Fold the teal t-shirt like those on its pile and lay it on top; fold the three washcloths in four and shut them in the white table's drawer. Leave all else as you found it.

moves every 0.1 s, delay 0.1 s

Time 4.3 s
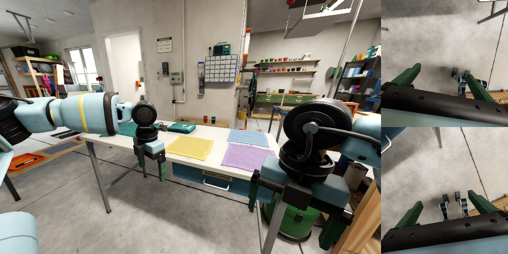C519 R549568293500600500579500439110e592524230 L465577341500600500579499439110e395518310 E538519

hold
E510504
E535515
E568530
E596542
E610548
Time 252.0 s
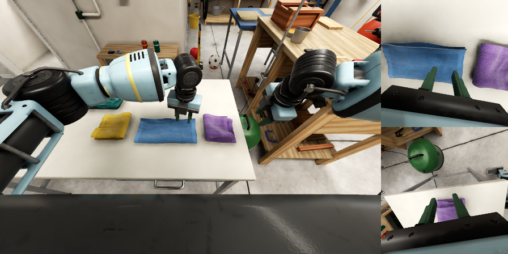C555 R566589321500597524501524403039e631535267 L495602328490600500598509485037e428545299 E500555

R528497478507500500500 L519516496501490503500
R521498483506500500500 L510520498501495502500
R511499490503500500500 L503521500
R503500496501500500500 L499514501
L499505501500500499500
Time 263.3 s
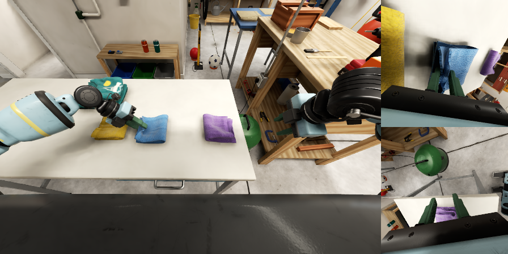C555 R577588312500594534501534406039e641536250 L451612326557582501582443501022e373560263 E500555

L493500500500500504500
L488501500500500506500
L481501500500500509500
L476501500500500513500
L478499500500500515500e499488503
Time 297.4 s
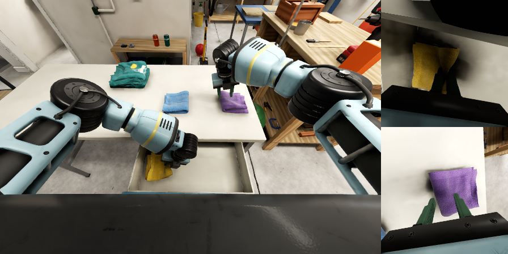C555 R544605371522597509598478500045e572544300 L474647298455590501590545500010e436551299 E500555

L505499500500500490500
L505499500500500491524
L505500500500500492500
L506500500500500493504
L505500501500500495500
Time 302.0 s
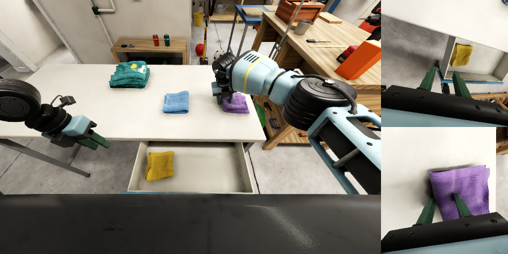C555 R545616371522597509597478500045e570549300 L426596295526597500597474500041e358533240 E500555

hold
L500500501
hold
R501505500500500500494
R502505500500500498500
R504504500500500496492
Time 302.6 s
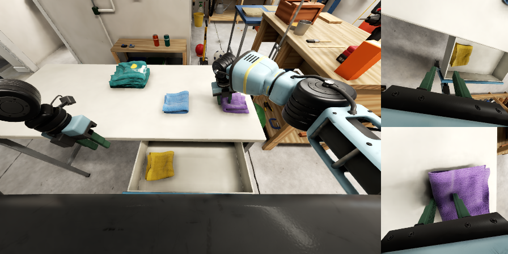C555 R545616371522597509598478500040e570549300 L426596295526597500597474500041e358533240 E500555

R506504500500500495500
R506504500500500494492
R507504500500500493500
R505504500500500492492
R507504500500500490500
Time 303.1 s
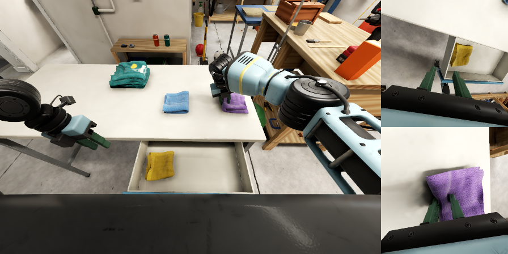C555 R547616371532594509595468500019e568549300 L426596295526597500597474500041e358533240 E500555

R505503500500500489493
R506504500499500492500
R503505500
R503505500500500499493
R503505500500500500493
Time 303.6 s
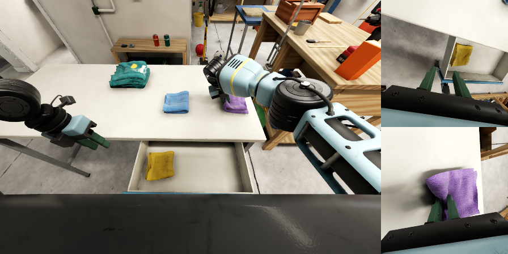C555 R548616371543590509590456501011e561550300 L426596295526597500597474500041e358533240 E500555

R503505500500500500497
hold
R502505500500500500495
hold
hold
hold
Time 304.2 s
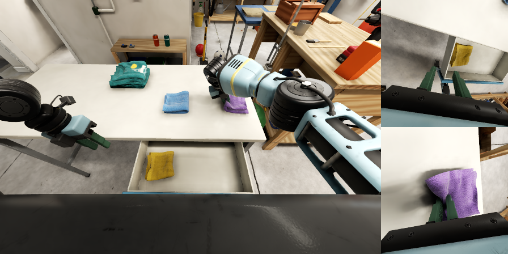C555 R548616371544589510590456501010e561550300 L426596295526597500597474500041e358533240 E500555

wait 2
R504498499
R506490499499501499500
R509480497
R508472495500500498500
R507467494
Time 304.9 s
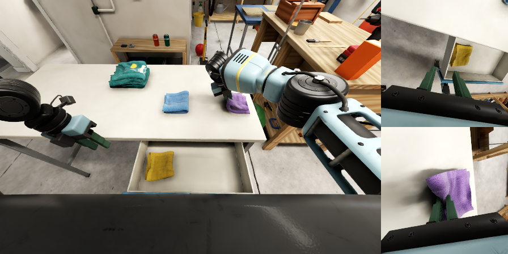C555 R551609370545589509589455500009e565547300 L426596295526597500597474500041e358533240 E500555

R505467492
R504467490
R503470486500500499500
R502474481500500498500
R501479476499501498500
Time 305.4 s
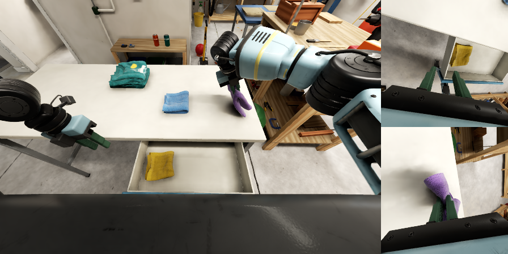C555 R553592364546588510589454501009e576536300 L426596295526597500597474500041e358533240 E500555

R498486472
R495492469e515487496
R493494467499500498500e511481495
R492496467e504476496
R492497467499501499500e502477496
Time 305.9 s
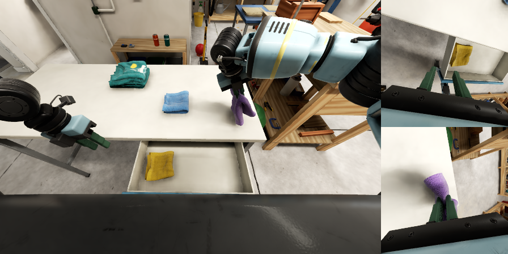C555 R551586349548587509588452501009e586528297 L426596295526597500597474500041e358533240 E500555

R492498467499501499500e504484496
R492499467499501499500e502485497
R492499467499501498500e499485497 Le499497500
R492498467e500489497
R493502466e502495498
